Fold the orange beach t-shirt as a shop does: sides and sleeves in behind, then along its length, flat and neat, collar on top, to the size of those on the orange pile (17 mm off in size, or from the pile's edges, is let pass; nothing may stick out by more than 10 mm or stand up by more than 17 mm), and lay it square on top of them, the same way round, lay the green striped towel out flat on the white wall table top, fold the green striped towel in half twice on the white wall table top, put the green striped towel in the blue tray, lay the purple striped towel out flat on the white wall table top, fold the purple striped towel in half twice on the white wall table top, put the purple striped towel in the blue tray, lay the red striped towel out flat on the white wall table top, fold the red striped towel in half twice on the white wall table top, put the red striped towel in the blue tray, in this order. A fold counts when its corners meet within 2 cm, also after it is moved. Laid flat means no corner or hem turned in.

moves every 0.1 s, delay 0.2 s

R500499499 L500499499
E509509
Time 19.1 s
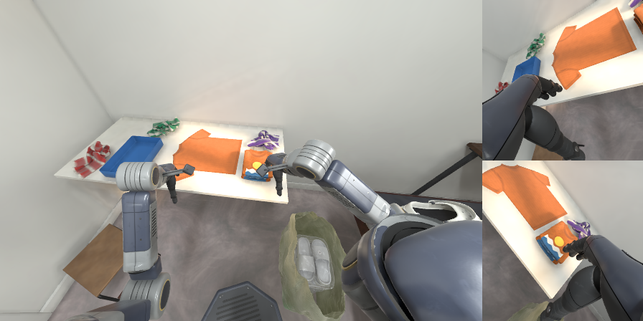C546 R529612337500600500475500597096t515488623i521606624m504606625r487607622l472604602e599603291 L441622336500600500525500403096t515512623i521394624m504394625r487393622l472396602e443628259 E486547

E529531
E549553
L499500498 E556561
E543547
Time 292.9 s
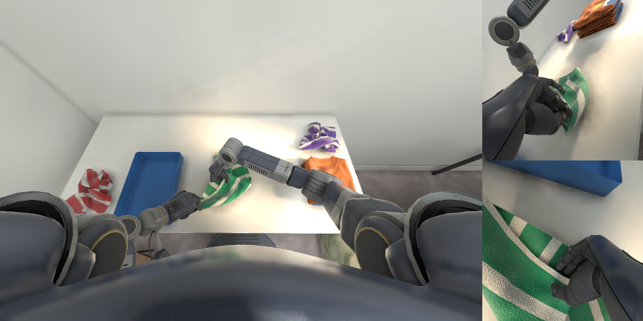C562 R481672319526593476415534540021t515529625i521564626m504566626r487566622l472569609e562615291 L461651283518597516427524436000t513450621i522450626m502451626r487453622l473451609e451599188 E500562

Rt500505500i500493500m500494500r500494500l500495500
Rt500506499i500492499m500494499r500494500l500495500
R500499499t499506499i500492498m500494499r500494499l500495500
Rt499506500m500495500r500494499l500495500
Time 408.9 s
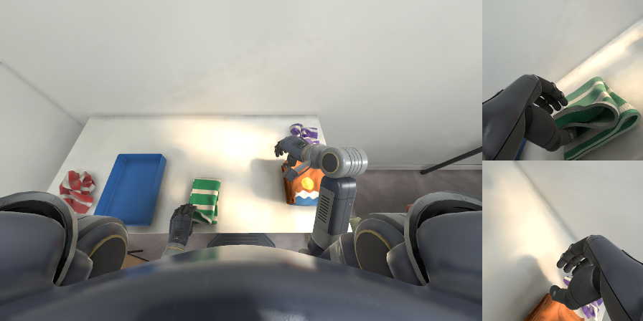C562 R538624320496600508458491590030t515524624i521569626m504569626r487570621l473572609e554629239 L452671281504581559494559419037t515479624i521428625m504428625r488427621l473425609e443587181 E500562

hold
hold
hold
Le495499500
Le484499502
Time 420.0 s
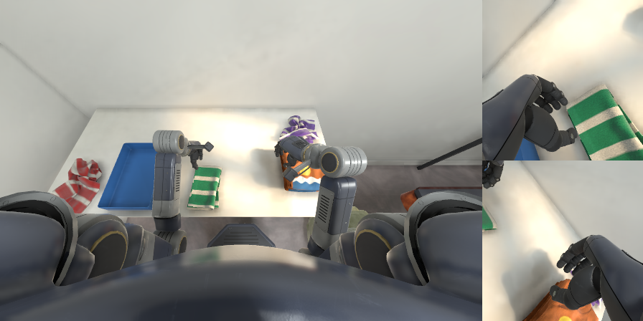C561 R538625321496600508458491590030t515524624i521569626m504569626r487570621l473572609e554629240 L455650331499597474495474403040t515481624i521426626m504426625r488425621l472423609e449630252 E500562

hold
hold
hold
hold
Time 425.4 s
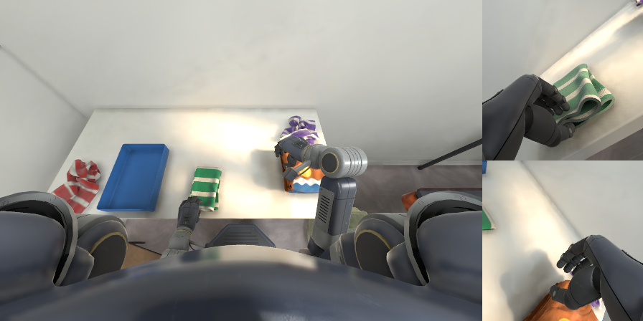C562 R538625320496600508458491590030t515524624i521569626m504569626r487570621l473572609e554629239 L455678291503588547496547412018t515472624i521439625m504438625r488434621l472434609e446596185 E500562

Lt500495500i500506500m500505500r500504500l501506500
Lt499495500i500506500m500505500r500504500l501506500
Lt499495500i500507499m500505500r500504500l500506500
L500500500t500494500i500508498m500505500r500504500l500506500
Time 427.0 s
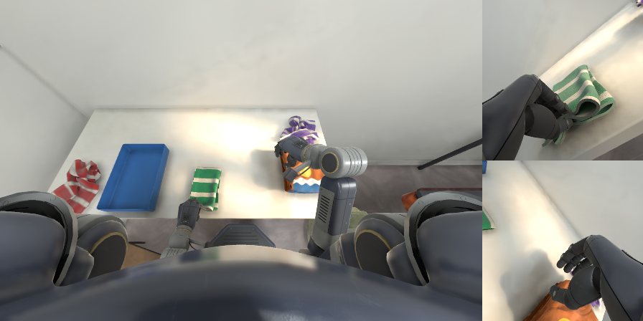C562 R538625320496600508458491590030t515524624i521569626m504569626r487570621l473572609e553629239 L455678291503588547495547412000t515464625i521448626m502449626r488452622l472451609e446596186 E500562

L501487506502500500500
L501487506
L501488505501500500500i497525488
L502492503
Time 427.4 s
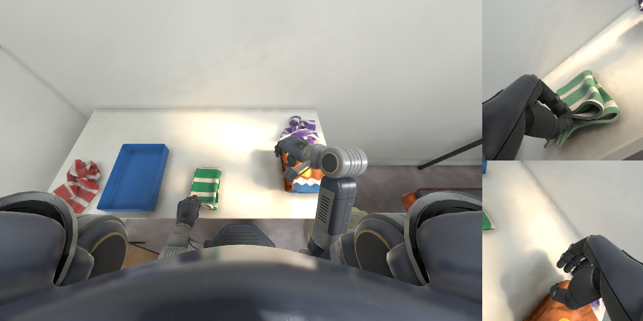C562 R538625320496600508458491590030t515524624i521569626m504569626r487570621l473572609e554629239 L456673293503587549495549413000t516463625i521448626m507448626r488452622l472451609e446595185 E500562

L504496502501500500500
L508500501
L510502500
L507505498
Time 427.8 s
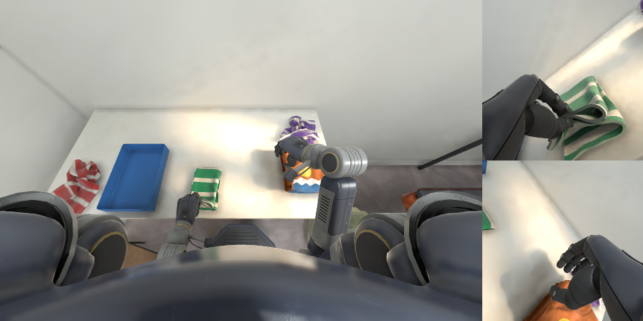C562 R538625320496600508458491590030t515524624i521569626m504569626r487570621l473572609e554629239 L457670295503587550496550413000t516463625i522448626m508448627r488453622l472451609e447594185 E500562

L503508496
L501510495
L500511494
L500510495
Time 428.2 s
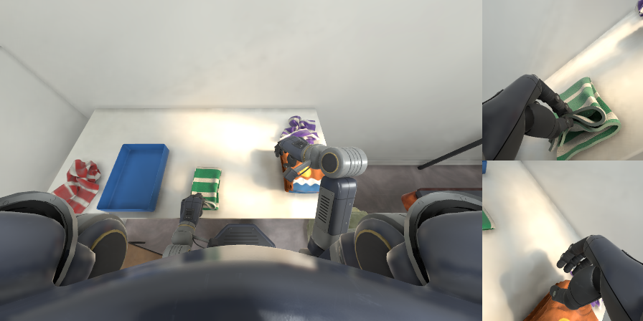C562 R538625320496600508458491590030t515524624i521569626m504569626r487570621l473572609e553629239 L459672295502587550495550413000t516463625i522448626m508448627r488453622l472451609e449595185 E500562

L500508497
L500504498
hold
hold
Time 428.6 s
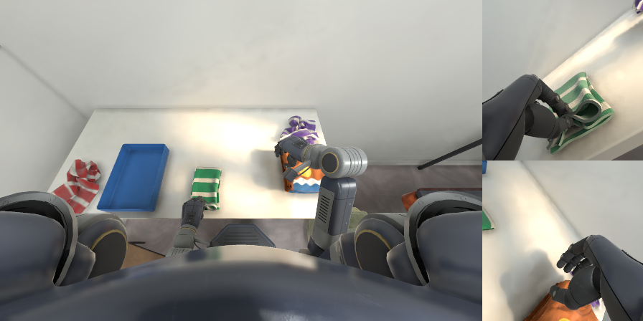C562 R538625320496600508458491590030t515524624i521569626m504569626r487570621l473572609e554629239 L459676293503587550495550414000t516463625i522448626m508448627r488453622l472451609e449596186 E500562

hold
Lt503465482i497519491m497510494r499497500l499497500
Lt500487494i499501498m496495498r499489501l497488501
Lt499512499i499484500m498485499r499478502l498477501
Lt499520500i499480500m500482500r500477501l501478500
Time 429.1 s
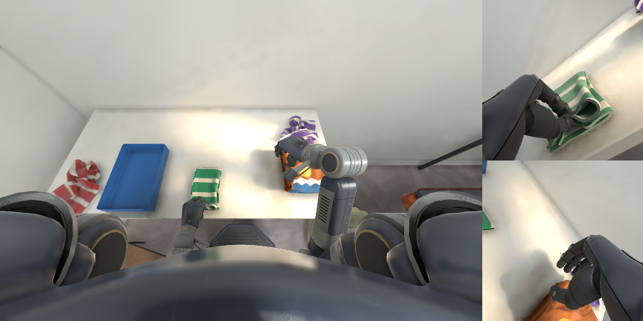C562 R538625320496600508458491590030t515524624i521569626m504569626r487570621l473572609e554629239 L459676292503587550495550414000t516463625i522448626m507448627r488452622l472450609e449596186 E500562

Lt500522500i499481498m500484499r501487499l502487499
Lt500511500i500489499m500490500r501492498l502493499
L500500500t500503500i500496500l501496499
Lt500499500m500499500
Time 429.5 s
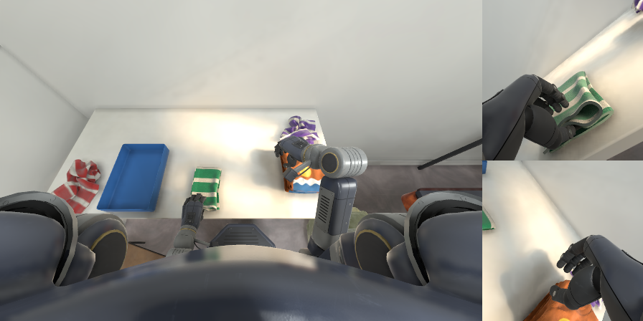C562 R538625320496600508458491590030t515524624i521569626m504569626r487570621l473572609e554629239 L459676292503587550495550413036t515479624i521428626m504429625r487428623l471426610e449596186 E500562

L500500499
L500500498
L500500497
L500499496
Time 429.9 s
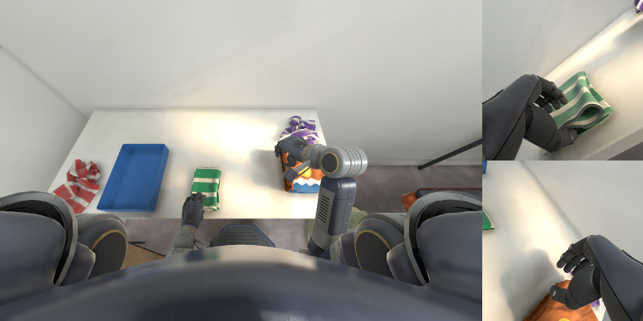C562 R538625320496600508458491590030t515524624i521569626m504569626r487570621l473572609e554629239 L459676292503587550495550414042t515482624i521424626m504425625r488424622l472422609e449596186 E500562

L500498495
L500497494499500500500
L500497493498500500500
L500496492497500500500
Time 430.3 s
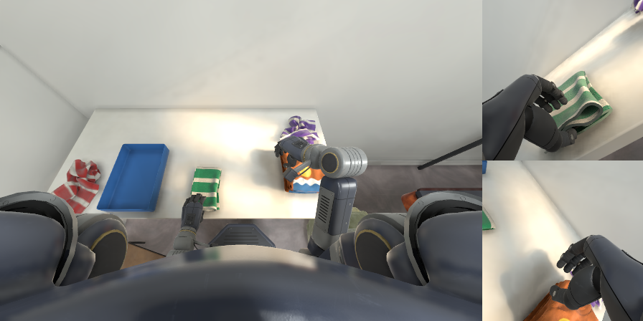C562 R538625320496600508458491590030t515524624i521569626m504569626r487570621l473572609e554629239 L459676291503587550495550413042t515482624i521424626m504425625r488424622l472422609e449595185 E500562

L500494492497500500500
L500492493498500500500
L500490496498500500500
L500487498498500500500
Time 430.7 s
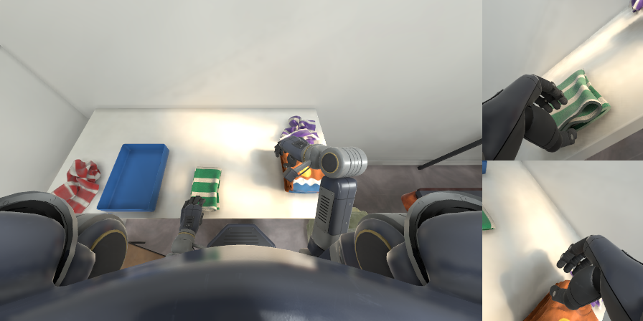C562 R538625320496600508458491590030t515524624i521569626m504569626r487570621l473572609e554629239 L459674288502589546495547412042t515482624i521424626m504425625r488424622l472422609e449591183 E500562

L500485500498500500500
L500485502498500500500
L500490502
L500496501499500500500
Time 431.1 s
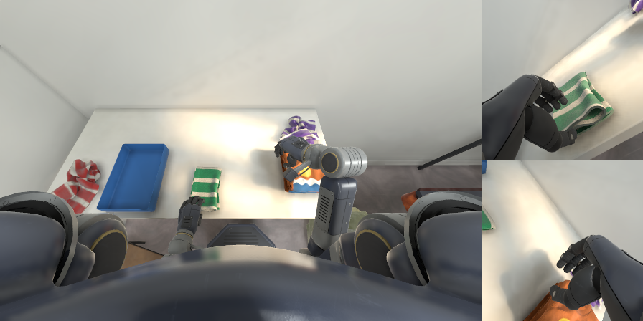C562 R538625320496600508458491590030t515524624i521569626m504569626r487570621l473572609e554629239 L459669286502590544495544410042t515482624i521424626m504425625r488424622l472422609e449587181 E500562

L500499500
hold
Lt500499500i500501499r500501500l500501500
L500498504499500500500m500501500
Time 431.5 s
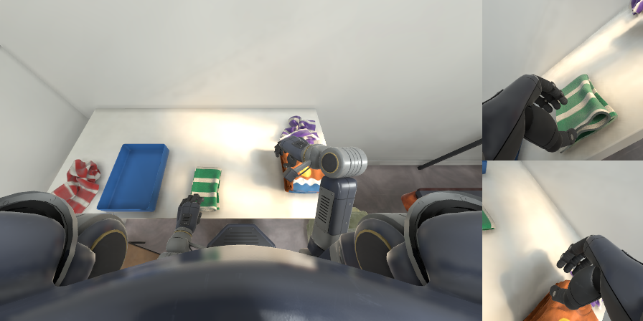C562 R538625320496600508458491590030t515524624i521569626m504569626r487570621l473572609e554629239 L459666287502591542495542409042t515482624i521424626m504425625r488424622l472422609e449586180 E500562

L500495511497500501500i500501500
L500492521494500501500
L500490528492500500500
L500490533489500500500
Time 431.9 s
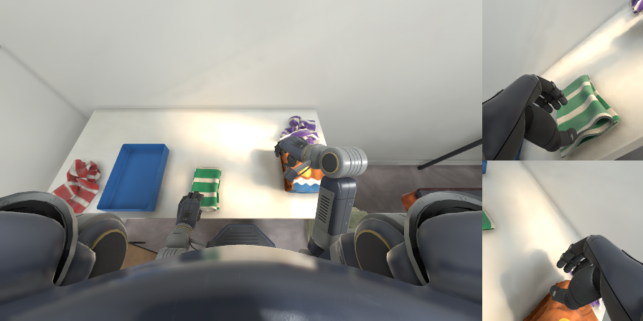C562 R538625320496600508458491590030t515524624i521569626m504569626r487570621l473572609e554629239 L459665290502592539495539408040t515481624i521425625m504426625r488425622l472423609e450587181 E500562

L500490535487500501500
L501491535485500501500
L501493534484500501500
L501494533484500501500
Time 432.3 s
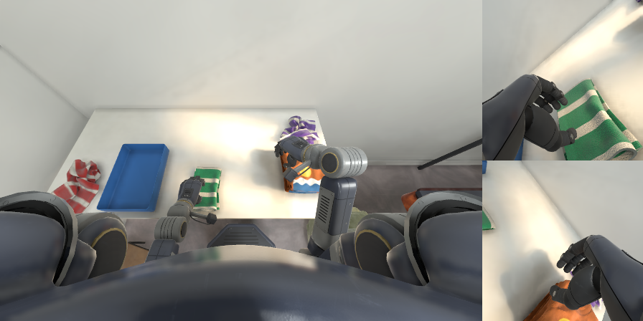C562 R538625320496600508458491590030t515524624i521569626m504569626r487570621l473572609e554629239 L460661305501597523495523403040t515481624i521426625m504426625r488425622l472423609e452601189 E500562

L501496531483500501500
L501498531483500501500
L500500533484500501500
L500502533485500501500
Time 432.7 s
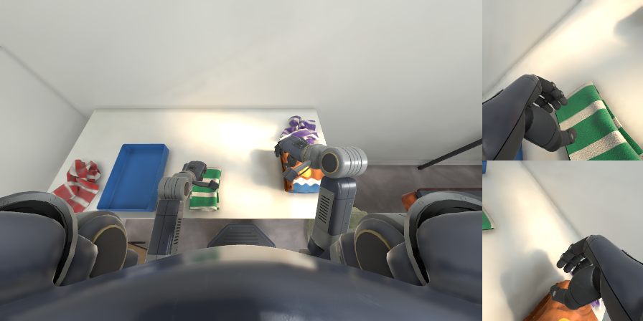C562 R538625320496600508458491590030t515524624i521569626m504569626r487570621l473572609e553629239 L460659318500600498495498400040t515481624i521426625m504426625r488425622l472423609e452621214 E500562

L501504533485501501500
L501506531485501501500
L501507528487501500500
L501507522490501500500
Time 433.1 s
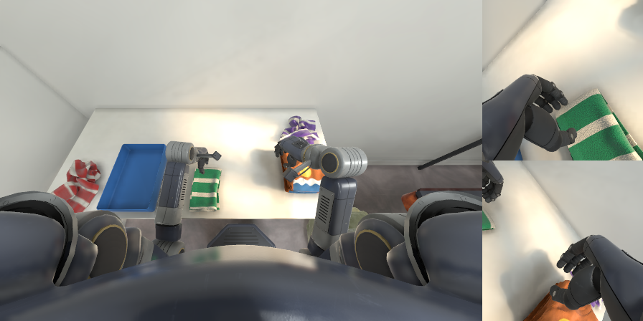C562 R538625320496600508458491590030t515524624i521569626m504569626r487570621l473572609e554629239 L460661332498597474494474404040t515481624i521426625m504426625r488425622l472423609e448629244 E500562

L501506516492500501500
L500504509495500501500
L500501503
hold
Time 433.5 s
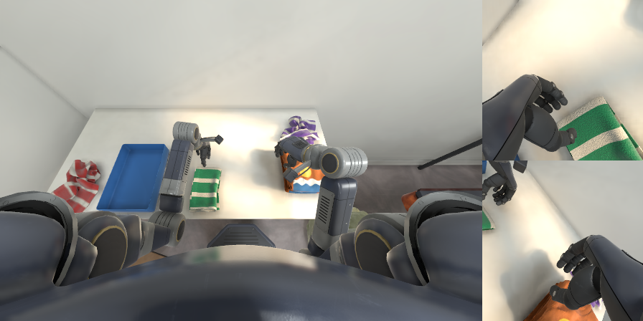C562 R538625320496600508458491590030t515524624i521569626m504569626r487570621l473572609e554629238 L460663340497591460494459409040t515481624i521426625m504426625r488425622l472423609e446628263 E500562

hold
hold
hold
L500503498
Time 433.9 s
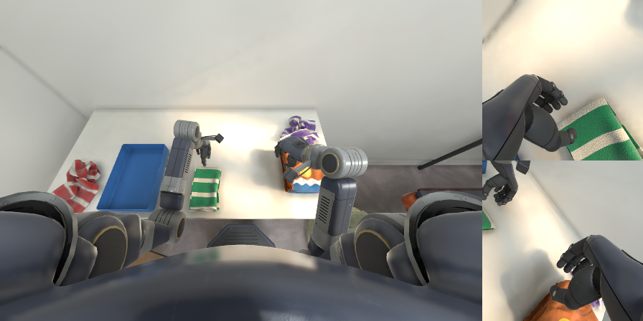C562 R538625320496600508458491590030t515524624i521569626m504569626r487570621l473572609e554629238 L460664341497591459494459409040t515481624i521426625m504426625r488425622l472423609e446628265 E500562

L500507497
L500512497501500499500
L501516496502499499500
L501519495
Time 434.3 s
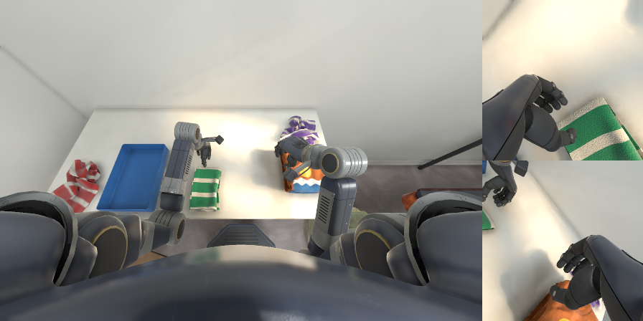C562 R538625320496600508458491590030t515524624i521569626m504569626r487570621l473572609e553629238 L460666340497591459494459409040t515481624i521426625m504426625r488425622l472423609e446628264 E500562

L501520495
L501519495502500500500
L501517496
L500513496501499500500
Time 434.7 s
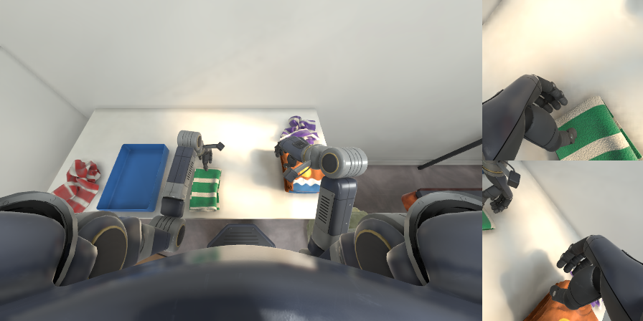C562 R538625320496600508458491590030t515524624i521569626m504569626r487570621l473572609e554629239 L461674339498592461494461408040t515481624i521426625m504426625r488425622l472423609e446629260 E500562

L500509497
hold
hold
hold
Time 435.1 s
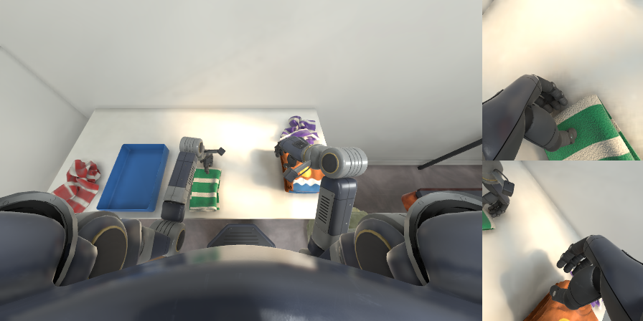C562 R538625320496600508458491590030t515524624i521569626m504569626r487570621l473572609e553629239 L461679338498593463495462407039t515481624i521427625m504426625r488425622l472423609e447629257 E500562

L500502496t500496500i500504500m500504500r500505500l500506500
L500502494
L500502493t500496500i500504500m500504500r500505500l500505500
L500501493t500496500i500504500m500504500r500505500l500505500
L499501493m500504500r500505500l500505500
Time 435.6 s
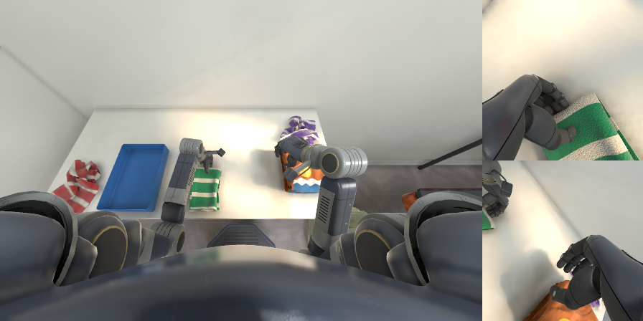C562 R538625320496600508458491590030t515524624i521569626m504569626r487570621l473572609e553629239 L461680337498593463495463407032t515478624i521431625m504429625r488429622l472428609e447629256 E500562

L499501493t500496500i500504500m500504500r500505500l500505500
Lt500496500i500503500m500504500r500505500l500505500
Lt500496500i500504500m500504500r500505500l500505500
Lt500496500i500504500m500504500r500505500l501505500
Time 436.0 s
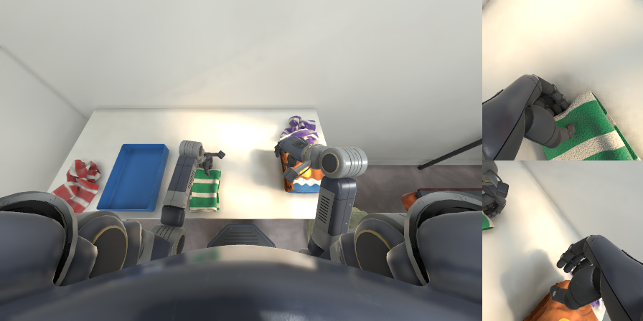C562 R538625320496600508458491590030t515524624i521569626m504569626r487570621l473572609e553629239 L461680334498593462495462407024t515474624i521435625m504434625r488435622l472434609e447629253 E500562

Lt500495500i500504500m500504500r500505500l501505500
Lt500495500i500504500m500504500r500506500l500505500
Lt500494500i500504500m500505500r500506500l500505500
Lt500493499i500505500m500505500r500506500l500505500
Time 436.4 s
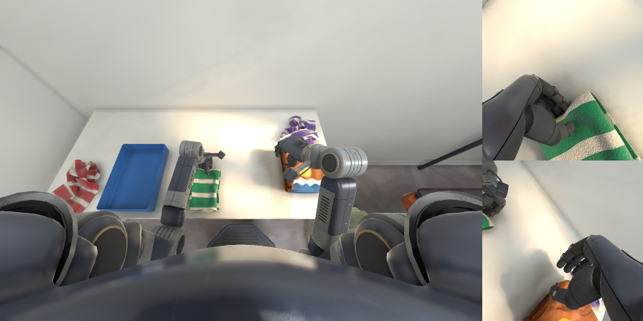C562 R538625320496600508458491590030t515524624i521569626m504569626r487570621l473572609e553629239 L461680334498593462495462408017t515471625i521440625m504439625r488442622l473441609e447629253 E500562

Lt500492499i500505500m500505500r500506500l500505500
Lt500496499i500506500m500505500r500506500l500505500
Li500507500m500505500l500505500
Li500508499m500506500
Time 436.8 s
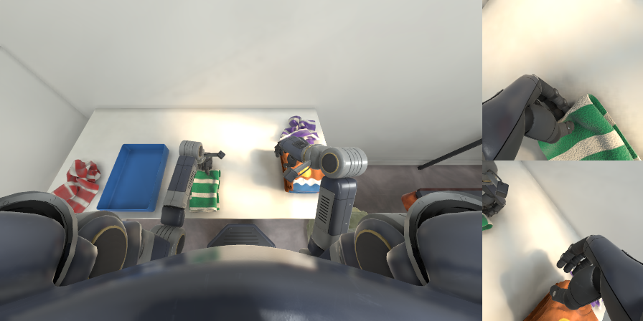C562 R538625320496600508458491590030t515524624i521569626m504569626r487570621l473572609e553629239 L461680334498593462495462408010t515469625i521443626m504444625r487449622l472447609e447629254 E500562

Li500508498m500506500
Lt500493498i500506498m500504499
Lt502476493i499511496m500505497
Lt504463485i498518492m500508494r500501500
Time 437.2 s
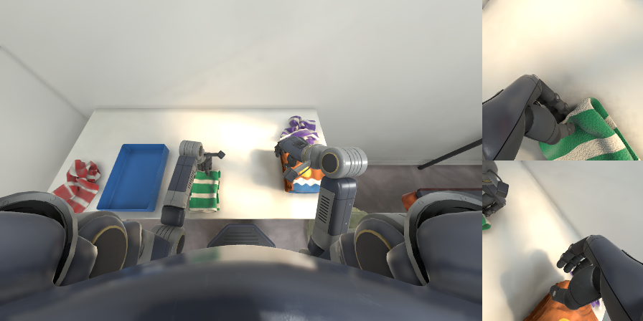C562 R538625320496600508458491590030t515524624i521569626m504569626r487570621l473572609e553629239 L461680335498593462495462408008t515472626i521449626m504449627r487452622l472451609e447629253 E500562

L500499499501500500500t505455479i497522489m501510493
L500496498
L500491498502500500500
L500486498503500500500m499512494
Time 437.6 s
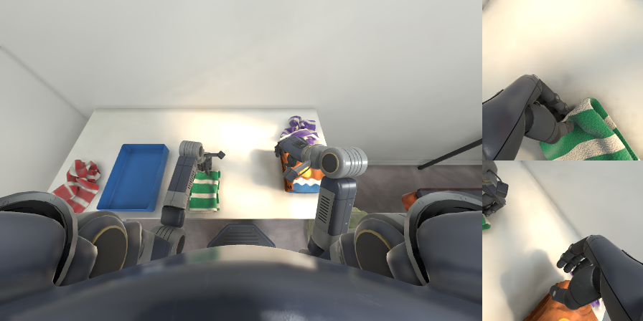C562 R538625320496600508458491590030t515524624i521569626m504569626r487570621l473572609e553629239 L461680334498593463495463407004t515468625i521449626m505449625r487453622l472452609e447629253 E500562

L500483498503500500500i497524488
L500480497504500500500
L500479497504500500500t506458479i497525488m504512494
L499481497503500500500
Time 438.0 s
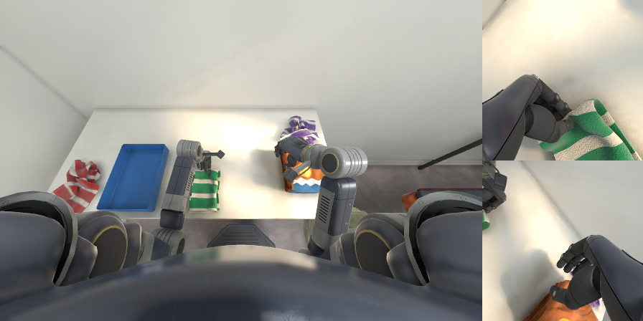C562 R538625320496600508458491590030t515524624i521569626m504569626r487570621l473572609e554629239 L461674334498594467495466406003t514467625i521448626m501449626r487453622l472452609e447630251 E500562

L499484498503500500500
L500488498503500500500
L500492498
L500495499
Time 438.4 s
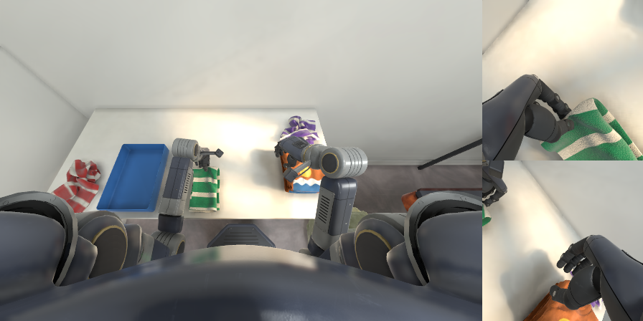C562 R538625320496600508458491590030t515524624i521569626m504569626r487570621l473572609e554629239 L461666333498596472495472404003t516467625i521449626m509449626r487453622l472452609e447630249 E500562

hold
hold
hold
hold
L500494499502500499500
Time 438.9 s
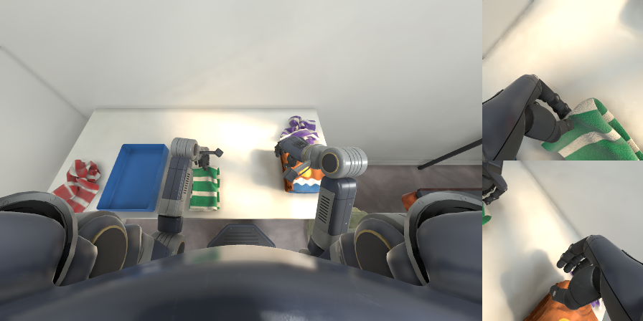C562 R538625320496600508458491590030t515524624i521569626m504569626r487570621l473572609e554629239 L461665333498596472495472404003t516467625i521449626m509449626r487453622l472452609e447630249 E500562

L500487498503500499500
L499479498504500500500
L499473497505500500500
L499469496505500500500
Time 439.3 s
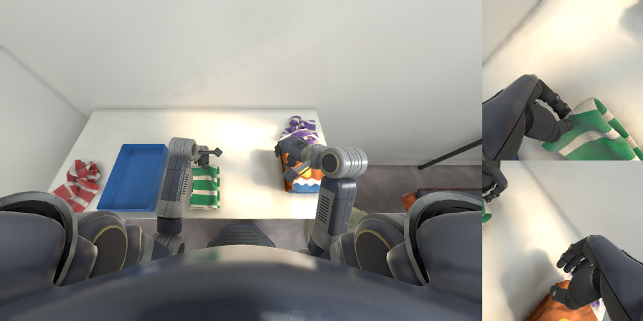C562 R538625320496600508458491590030t515524624i521569626m504569626r487570621l473572609e554629239 L461661333499597475495475403003t516467625i522449626m509449626r487453622l472452609e448630248 E500562

L498467496506500500500
L497467497507500500500
L496468496507500499500
L494468496507500499500
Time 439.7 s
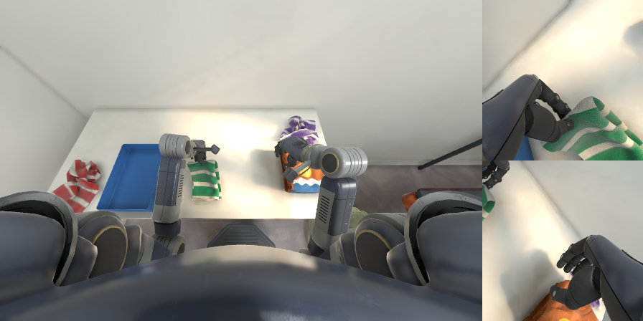C562 R538625320496600508458491590030t515524624i521569626m504569626r487570621l473572609e553629239 L460647332499599484495484401003t516467625i522449626m509449626r487453622l472452609e448630248 E500562

L492468496507500500500
L489467496507500500500
L485467496508500499500
L481468495508500499500
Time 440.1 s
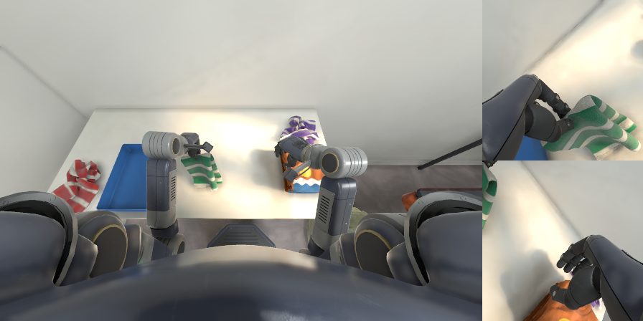C562 R538625320496600508458491590030t515524624i521569626m504569626r487570621l473572609e554629239 L457634331499600495495495400003t516467625i522448626m509448627r487453622l472452609e448630249 E500562

L478471494508500500500
L477475495507500500500
L476479495505500500500
L476485494504500500500
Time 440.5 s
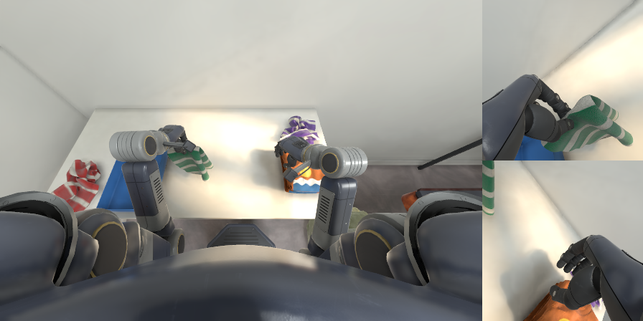C562 R538625320496600508458491590030t515524624i521569626m504569626r487570621l473572609e554629239 L448620330500600507495507400003t516466625i522448626m509448627r487453622l472452609e447630251 E500562

L475489493503500500500
L472491492503500500500
L470492492503499500500
L469493490502499500500
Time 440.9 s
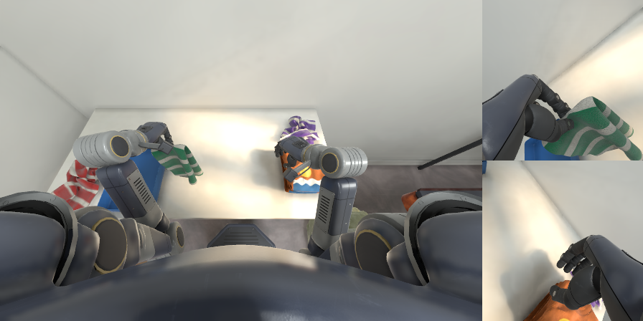C562 R538625320496600508458491590030t515524624i521569626m504569626r487570621l473572609e554629239 L438614328501599512495512401003t516466625i522448626m509448627r487453622l472452609e446629254 E500562

L468493489502499500500
L467494489502499500500
L466495488502499500500
L466496487501499500500
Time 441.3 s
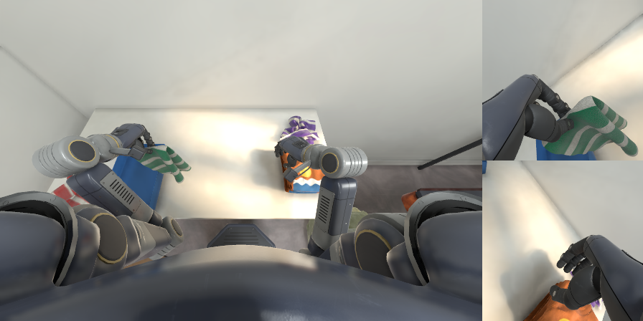C562 R538625320496600508458491590030t515524624i521569626m504569626r487570621l473572609e554629239 L424611324501599516496516401003t516466625i522448626m509448627r487453622l472452609e444629258 E500562

L467497488501499500500
L469498488501499500500
L470499487500499500500
L470500486500499501500
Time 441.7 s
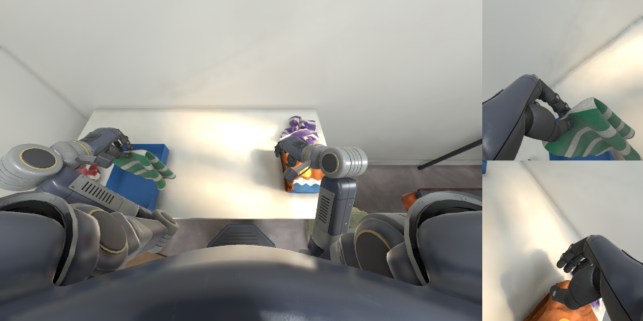C562 R538625320496600508458491590030t515524624i521569626m504569626r487570621l473572609e554629239 L409610319501598517498517402003t516466625i522448626m509448627r487453622l472452609e440628262 E500562

L471502485500498501500
L472503484m496514492
L472504483500499500500
L472506483500499500500
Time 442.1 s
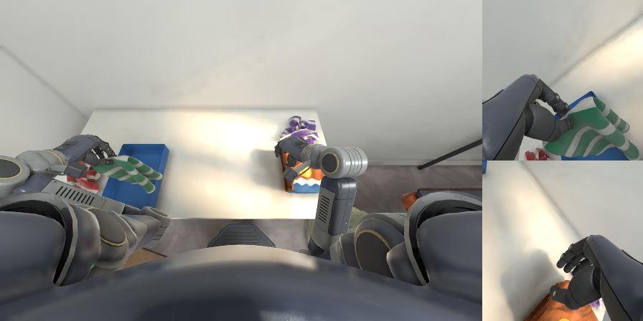C562 R538625320496600508458491590030t515524624i521569626m504569626r487570621l473572609e554629239 L396611313500598517500517402003t516466625i522448626m509448627r487453622l472452609e434626265 E500562

L473507483e488498496
L475507483500499500500e488498494
L478506484e490498495
L484505488500499501500
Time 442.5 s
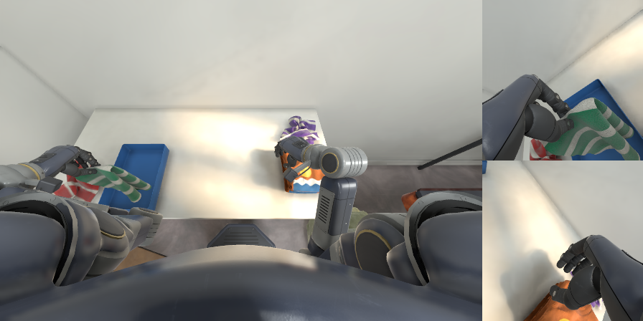C562 R538625320496600508458491590030t515524624i521569626m504569626r487570621l473572609e554629239 L383614306500599517501517401003t516466625i522448626m509448627r487453622l472452609e429625265 E500562

L489504491
L495502495
hold
L501499499
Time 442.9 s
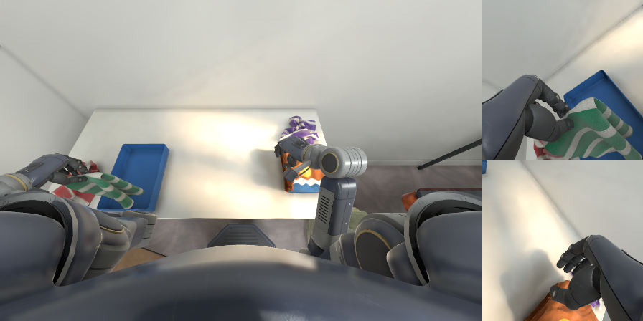C562 R538625320496600508458491590030t515524624i521569626m504569626r487570621l473572609e554629239 L376616302499599517502517401003t516466625i522448626m509448627r487453622l472452609e426624263 E500562

L501499498501500500500
hold
L501499499
hold
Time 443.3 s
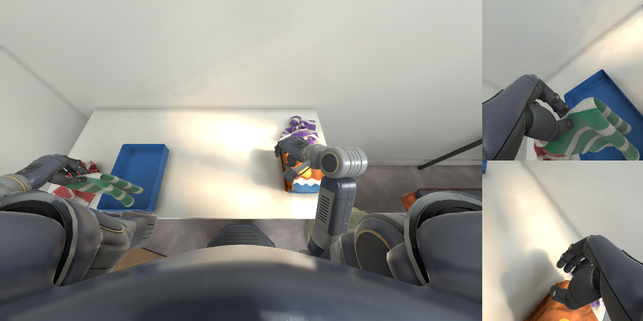C562 R538625320496600508458491590030t515524624i521569626m504569626r487570621l473572609e554629239 L376616302499598517502517402003t516466625i522448626m509448627r487453622l472452609e426624263 E500562

hold
L501498499
L502498498
hold
